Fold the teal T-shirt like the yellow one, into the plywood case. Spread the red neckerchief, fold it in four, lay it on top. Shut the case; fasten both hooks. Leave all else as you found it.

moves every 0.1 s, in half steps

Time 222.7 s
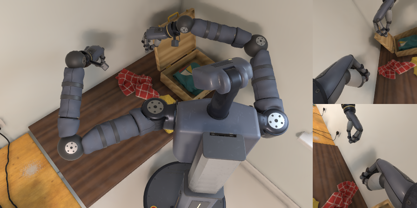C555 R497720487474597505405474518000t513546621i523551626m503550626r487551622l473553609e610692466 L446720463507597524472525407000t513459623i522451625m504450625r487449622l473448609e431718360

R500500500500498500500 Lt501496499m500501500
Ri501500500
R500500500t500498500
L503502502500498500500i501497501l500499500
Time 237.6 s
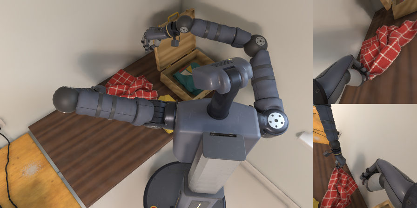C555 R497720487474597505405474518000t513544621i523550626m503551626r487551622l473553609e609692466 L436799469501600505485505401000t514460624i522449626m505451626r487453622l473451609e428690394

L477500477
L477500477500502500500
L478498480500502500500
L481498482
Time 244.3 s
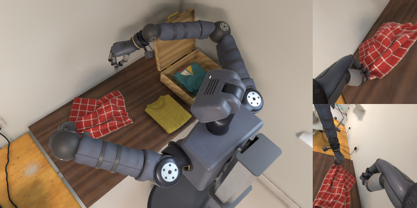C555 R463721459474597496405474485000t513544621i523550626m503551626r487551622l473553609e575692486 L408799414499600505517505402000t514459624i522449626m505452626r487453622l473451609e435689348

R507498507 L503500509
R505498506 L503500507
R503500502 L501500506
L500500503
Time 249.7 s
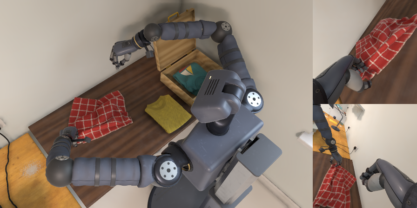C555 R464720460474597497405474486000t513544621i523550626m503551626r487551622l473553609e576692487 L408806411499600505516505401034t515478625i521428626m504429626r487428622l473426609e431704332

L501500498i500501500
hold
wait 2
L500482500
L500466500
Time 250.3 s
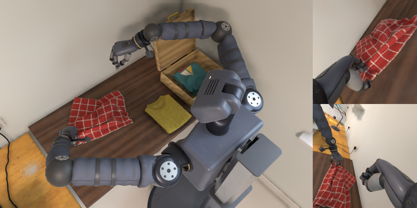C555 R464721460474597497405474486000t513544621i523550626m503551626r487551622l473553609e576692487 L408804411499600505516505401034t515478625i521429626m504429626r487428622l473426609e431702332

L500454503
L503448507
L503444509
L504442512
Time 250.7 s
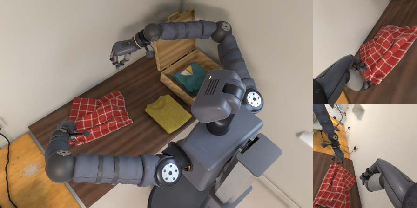C555 R464720460474597497405474486000t513544621i523550626m503551626r487551622l473553609e576692487 L408792412499600505516505401034t515478625i521429626m504429626r487428622l473426609e434694332

L505440518
L504442522
L504446525
L505452528
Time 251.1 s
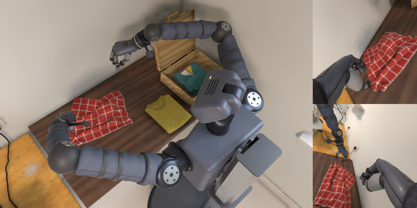C555 R464720460474597497405474486000t513544621i523550626m503551626r487551622l473553609e576692487 L409780417499600505516505401034t515478625i521429626m504429626r487428622l473426609e438684335

L506460526
L504468522
L501482513
hold
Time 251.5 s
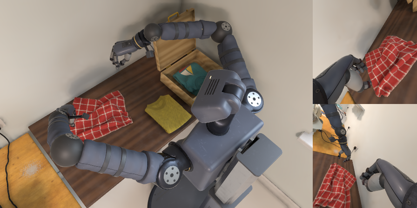C555 R464720460474596497405474486000t513544621i523550626m503551626r487551622l473553609e576692487 L410774421499600504516504401034t515478625i521429626m504429626r487428622l473426609e440679339

L500498500
hold
hold
L498498499
L493494495503500502500
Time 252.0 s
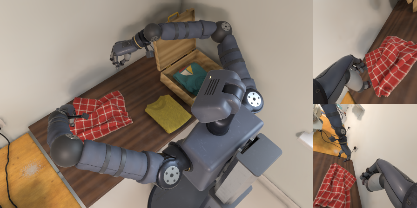C555 R464720460474596497405474486000t513544621i523550626m503551626r487551622l473553609e576692487 L409774421499600505516505401034t515478625i521429626m504429626r487428622l473426609e440679339

L487486491506498502500
L481476485510496502500
L474468477514494505500e504500456
L469464474517492504500e505500450
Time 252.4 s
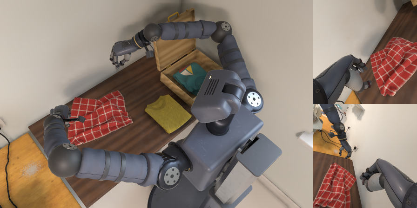C555 R464720460474597497405474486000t513544621i523550626m503551626r487551622l473553609e576692487 L405768418496599514519514403034t515478625i521429626m504429626r487428622l473426609e440679331

L467460470518490505500e507506441
L465458466521490505500e508512432
L465458463524488507500e510520426
L465458459527488507500e510530422
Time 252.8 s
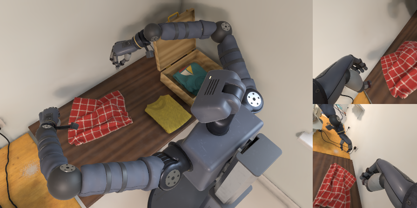C555 R464721460474596497405474486000t513544621i523550626m503551626r487551622l473553609e576692487 L397758411490595530526532409034t515478625i521429626m504429626r487428622l473426609e442682317

L470460459528488505500e512540420
L474466465530486506500e512548423
L481472472531488504500e511562428
L486478478529488503500e508576435
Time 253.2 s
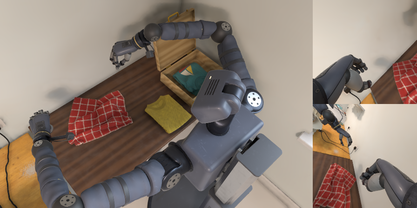C555 R464720460474596497405474486000t513544621i523550626m503551626r487551622l473553609e576692487 L391751404483585550533553422034t515478625i521429626m504429626r487428622l473426609e445693300

L494486488530490502500e508582447
L497498498526490501500
L500514507520490499500
L503530517514492498500
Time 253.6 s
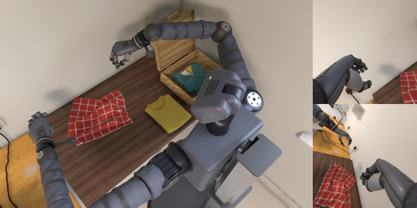C555 R464720460474596497405474486000t513544621i523550626m503551626r487551622l473553609e576692487 L390751405478575563538566435034t515478625i521429626m504429626r487428622l473426609e446713290

L508546530508494496500
L514554544502496494500e490594522
L520554563497498493500e484590540
L525558573490502493500e481582555
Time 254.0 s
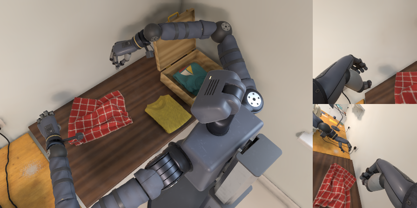C555 R464720460474597497405474486000t513544621i523550626m503551626r487551622l473553609e576692487 L394763416481575563543564436034t515478625i521429626m504429626r487428622l473426609e444733295

L524558580483504493500e479574568
L526556582476508493500e478562580
L533552579470512494500e479548586
L541546577467518494500e480532588
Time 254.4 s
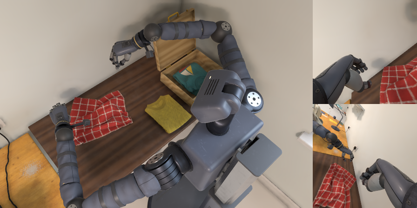C555 R464720460474597497405474486000t513544621i523550626m503551626r487551622l473553609e576692487 L401776433490587548541547422034t515478625i521429626m504429626r487428622l473426609e439747312

L549536573466524496500e482520590
L557522569468530497500e483508588
L564512562470534498500e486498587
L564504555473536501500e490492581
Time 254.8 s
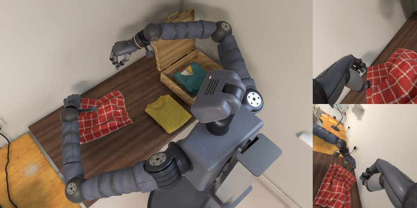C555 R464720461474597497405474486000t513544621i523550626m503551626r487551622l473553609e576692487 L415781447500597526521526406034t515478625i521429626m504429626r487428622l473426609e435749332

L563496546476534503500e493488573
L557490537479532505500e494484564
L550488530482530505500e497482554
L543488522485526504500e499482548
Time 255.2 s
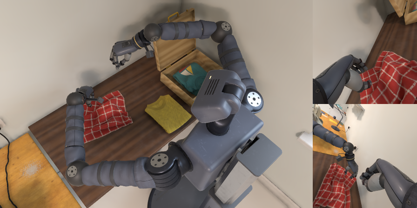C555 R464720461474597497405474486000t513544621i523550626m503551626r487551622l473553609e576692487 L427780454502599511496511401034t515478625i521429626m504429626r487428622l473426609e434746346

L535490517489522502500e500486534
L526490511493516503500e499486526
L517494507496510502500e500492517
L506496502497506500500
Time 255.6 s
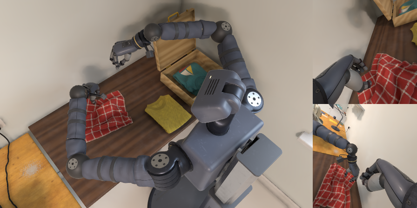C555 R464720460474596497405474486000t513544621i523550626m503551626r487551622l473553609e576692487 L432778457501600505485505401034t515478625i521429626m504429626r487428622l473426609e434743352

hold
hold
hold
L502500501 B500500505
B498500517
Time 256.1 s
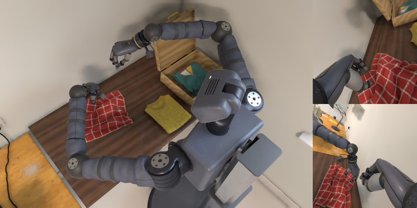C555 R464720460474596496405474485000t513544621i523550626m503551626r487551622l473553609e575692487 L431778456501600505485505401034t515478625i521429626m504429626r487428622l473426609e434743352

L500500497 B497500535
R497500493 B496500551
L496500492 B495500560
B494500562
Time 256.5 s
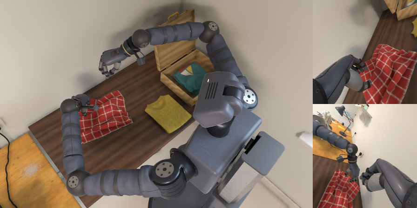C555 R452721443475596493408474472000t513544621i523550626m503551626r487551622l473553609e559692486 L420778435500600505499505400034t515478625i521429626m504429626r487428622l473426609e438743333

R500498500 L500498500500498500500 B495500559
B496500549
B497500533
R502500504 L502500504 B498500515
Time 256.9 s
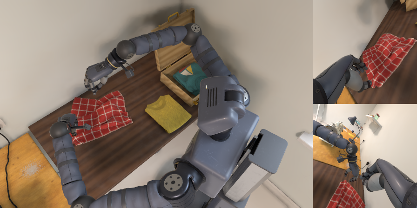C555 R442720424476597489413474459000t513544621i523550626m503551626r487551622l473553609e542692482 L412778410500600505515505401034t515478625i521429626m504429626r487428622l473426609e445743312

R504500505 L503500507500502500500
hold
hold
hold
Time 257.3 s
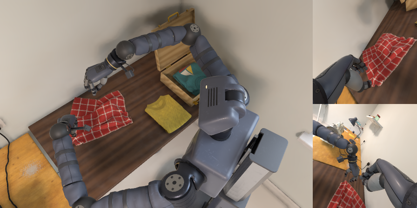C555 R443720424476596489413474458000t513544621i523550626m503551626r487551622l473553609e542692482 L413778410500600505514505401034t515478625i521429626m504429626r487428622l473426609e445743312

hold
hold
hold
R510516507501502498500t501499501i500502501m500499499r500501500l500501500 L499504502500502500500
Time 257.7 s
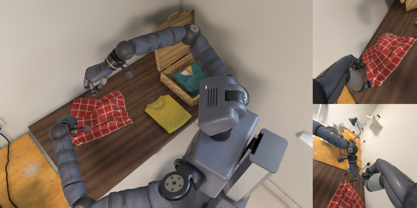C555 R443720423476596489413474458000t513544621i523550626m503551626r487551622l473553609e542692482 L413778410500600505514505401034t515478625i521429626m504429626r487428622l473426609e445743312

R520534514501504496500t500491502i501508502m500507500r500508500l499507501 L499508502500504500500
R526546518502504494500t500481502i501518502m500511500r500513500l499512501 L499510502500506500500
R530552521502504494500t500477501i501520500m500518500r500516500l500517500 L498512503500506500500
R532558520502506494500i500512499m501515500r500510499l500510500 L495514504500508500500
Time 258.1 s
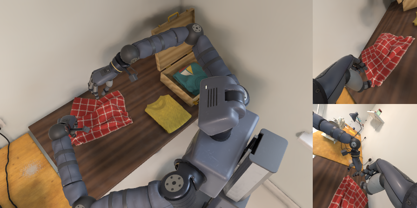C555 R448730427479597491411478461020t513529623i524565627m503561626r487563622l472565610e546695485 L412780411500600505511505401034t515478625i521429626m504429626r487428622l473426609e445744313

R534564521503506492500t501492500i498508499r500509500l501508499e526512518 L495514504500508500500
R533568523503506492500l500505499e525514517 L496514502500508500500
R533572523503506492500t501500501i499502500r500504500e525518517 L498516503500508500500
R534578521503506492500i499500499l500502500e523520516 L495518504500508500500
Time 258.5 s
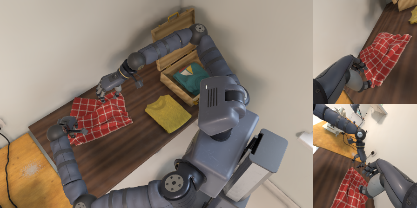C555 R455745432484599494408483465036t514521623i522572626m504571626r487571622l472573609e551699489 L411783411500600505504505400034t515478625i521429626m504429626r487428622l473426609e446746315

R534580521503506492500 L495518504500510500500
R530580521502506494500t501501500i499499499 L495516504500510500500
R526582518502506494500 L497516505500510500500
R526580515502508494500t501501500 L495518504500508500500
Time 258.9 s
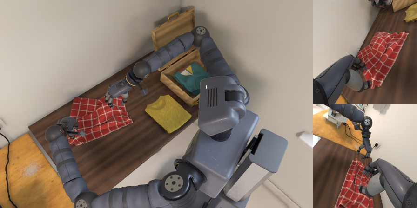C555 R462763437489599496406488469035t514521624i521571625m504571626r487572621l472574609e555706492 L410787412501600505497505400034t515478625i521429626m504429626r487428622l473426609e446747318

R524578514502506494500 L496518502500508500500
R521576512503506495500e505528506 L498514503500508500500
R519574511502506497500 L495514504500508503500
R516570509501504496500 L495512504500508503500
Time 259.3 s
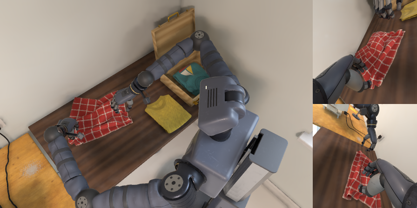C555 R467780440493600498404492474034t515522624i521571625m504571626r487572621l472574609e557713494 L409791413500600505490505401034t515478625i521429626m504429626r487428622l473426609e446749321

R513564509501504496500 L498512503500508500500
R510554507501504498500 L499510502
R508544506501504498500 L497510500500504500500
R506526502
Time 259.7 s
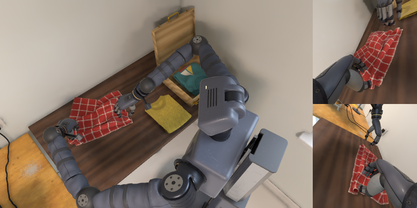C555 R470792441495600499403495476034t515522624i521571625m504571626r487572621l472574609e557720494 L408793414501600505486505401034t515478625i521429626m504429626r487428622l473426609e446749323

hold
hold
hold
hold
R496500499499500502500t500496500i500505500m500505500r500505500l500505500 L500500503503500500500t500503500i500496500m500496500r500497500l500497500
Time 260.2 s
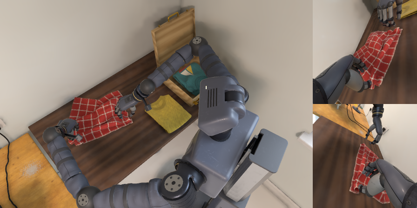C555 R470794441495600499403495477034t515522624i521571625m504571626r487572621l472574609e557721494 L408794414501600506486506401034t515478625i521429626m504429626r487428622l473426609e446749323

R494500498499500504500t500487500i500513500m500513500r500513500l500513500 L501500506t500512500i500488500m500488500r500488500l500488500
R492500497498500506500t500479500i500521500m500521500r500516501l501517499 L501500508506500499500t500520500i500480500m500482500r500481500l500481499
R491500499497500508500t500474500i500525500m500525500r500522501l500519496 L501500508508500499500t500525500i500475500m500479501r500477500l499478495
R491500499499500509500m500521500r500518500l500514495 L501502508508500499500t500521499i500478499m500478500r500479500l499483494
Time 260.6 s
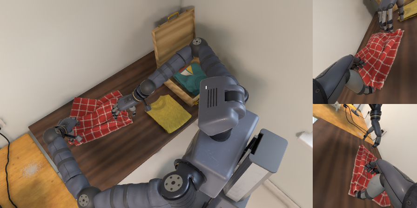C555 R468794441490599497403490477084t515498625i521597626m504596626r487594623l472595607e557723494 L409794416502599510486510402080t515501625i521404626m504408626r487406622l472404607e447751323

R490502498499500509500t500487499m500513499r500513499l500510495 L500502510508500499500t500514498l500492496
R491504496499500509500i500504499r500508499l500506497 L502502511508500499500r500493499l500494497
R490502498499500509500 L503504509507500500500
R491502496498500506500 L501504508507500500500t500501500
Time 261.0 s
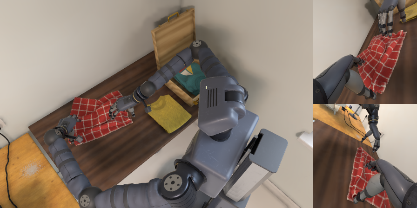C555 R465794440484599496404483477096t515489623i521603625m504605625r487604622l472602603e558727494 L409794418502599516486516402096t515510623i521396625m504396626r487395621l472397603e448753324

R492504497498500506500i500501500 L501504508507500497500
R492506497498500506500 L501506508507500497500
R491506499498500506500 L501506508507500500500
R492506497498500506500 L501506508506500499500
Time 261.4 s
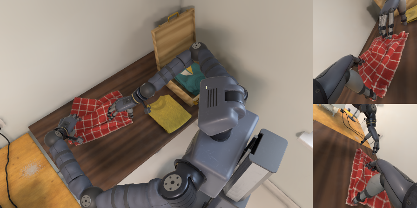C555 R463795440479598495405479477096t515489623i521604625m504605625r487605622l472603603e558730494 L409796420503598521486522403096t515510623i521396625m504396626r487395621l472397603e449755324

R495508497498500506500 L501506506506500499500
R496508499499500504500 L502508504
R497508500500500503500 L500508503
R498506499 L500508503
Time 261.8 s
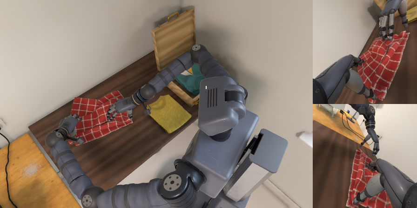C555 R462797439477597494406476477096t515489623i521604625m504605625r487605622l472603603e558733494 L409797421504597523486523404096t515510623i521396625m504396626r487395621l472397603e449756325

R500508500e498500499 L500508500
R500510500 L500510500
R500512500 L500512500503500500500
R500514500 L500514500
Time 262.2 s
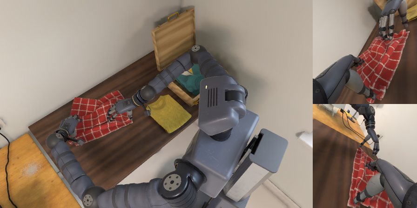C555 R462800439477597495406476477096t515489623i521604625m504605625r487605622l472603603e558734494 L409800421504597524486524404096t515510623i521396625m504396626r487395621l472397603e450757326

R500514500 L500514500500500500500
R500514500 L500514500
R500514500 L500514500
R500512500 L502512501
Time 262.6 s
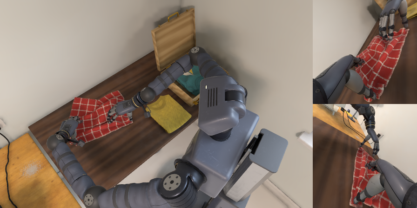C555 R462803439477597494406476477096t515489623i521604625m504605625r487605622l472603603e558736493 L409803421504597524486524404096t515510623i521396625m504396626r487395621l472397603e451758326

R500510500 L503510500
L501506498
hold
hold
hold
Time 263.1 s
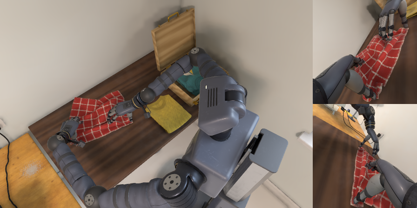C555 R462804439477597495406476477096t515489623i521604625m504605625r487605622l472603603e558737493 L410804421504597524486524404096t515510623i521396625m504396626r487395621l472397603e451759327

R507500497 L504500498
R512502496499500502500 L507500497
R514502498 L509502497
R511504498 L511502498
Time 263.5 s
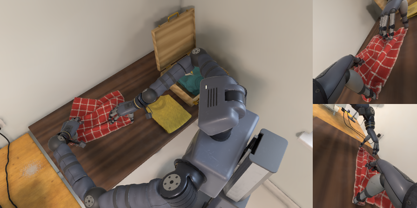C555 R464804439476597494406475477096t515489623i521604625m504605625r487605622l472603603e560738493 L411804421504597524486524404096t515510623i521396625m504396626r487395621l472397603e451759325

R507506497 L507504497
R503508500 L503506500
R500508500 L500508500
R499508502 L502508501
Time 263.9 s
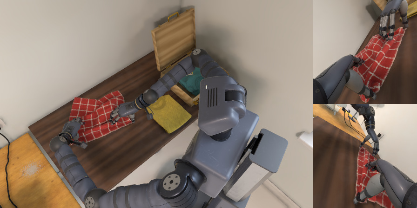C555 R465806439476597494406475477096t515489623i521604625m504605625r487605622l472603603e561740493 L412806421504597524486524404096t515510623i521396625m504396626r487395621l472397603e452760325

L502504501
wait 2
L500500500
R500502500
R500504500 L500502500
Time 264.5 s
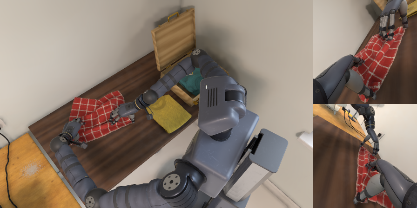C555 R465807439476597494406475477096t515489623i521604625m504605625r487605622l472603603e561740493 L412806421504597524486524404096t515510623i521396625m504396626r487395621l472397603e452760325

R498506499
R498506499 L502502501
R500506500
L500502500
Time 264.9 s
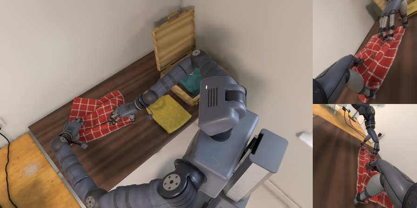C555 R465807439476597494406475477096t514489623i521604625m504605625r487605622l472603603e560740493 L412807421504597524486524404096t515510623i521396625m504396626r487395621l472397603e452760325

Rt501501500 L499502502
Rt502502501 L499502502
hold
hold
R501506498 L500502497
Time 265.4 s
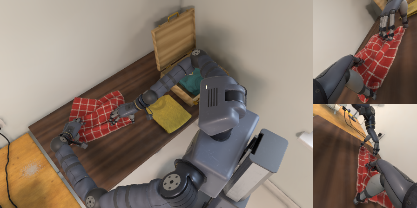C555 R465807439476597494406476477096t515489623i521604625m504605625r487605622l472603603e560740493 L412807421504597524486524404096t515510623i521396625m504396626r487395621l472397603e452760325

R505506496 L499502492
R506506495500502500500t502502501 L499502484
R509506494 L499504480
R511506491499502502500 L501506481500498500500
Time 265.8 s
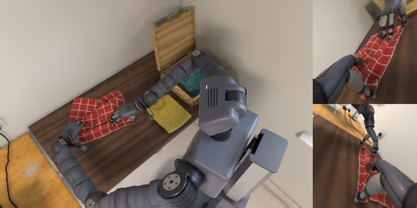C555 R466807438477597495406476478096t514491624i521604625m504605625r487605622l472603603e561741493 L412807418503597524486524404096t515509624i521396625m504396626r487395621l472397603e452761323

R511508491499504502500t503500500 L504506481
R512508494t504499500 L508508479500498500500t501502499
R515508493498504499500t504498500 L508508479500496500500
R513508495 L509508480501496498500
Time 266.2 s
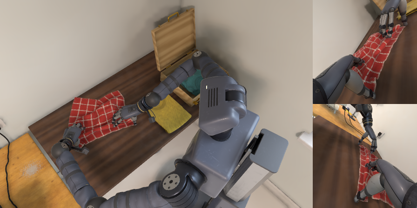C555 R469807436477597495405476480096t514493624i521604625m504605625r487605622l472603603e562743493 L413807414502597524488524404096t514509623i521396625m504396626r487395621l472397603e453762317

R512508496499504502500t504496499 L509510480501494498500t502503499
R512508496 L511510481
R512510496t504495499 L511510484501496498500t504503499
R508510499500502500500 L510510490t504502499
